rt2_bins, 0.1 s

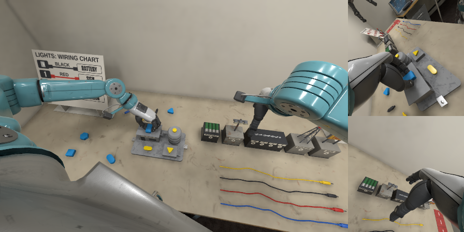R 463 -47 263, 0 0 -100, 100 0 0, 96, tips 15 -12 123, 21 106 124, 4 106 125. L 372 302 78, 0 0 -100, -31 95 0, 19, tips 15 -30 124, 21 -64 125, 5 -64 125. Base. Head 29 52. Camera 111 36 610, 55 30 -78, 48 -88 0

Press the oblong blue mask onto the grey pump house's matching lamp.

0 128 128 128 128 128 128 0 128 128 128 128 128 128 128 128 128 128 128 128 128 128 128 245 128 128 128 128 128 128 128 128 128 128 128 128 128 128
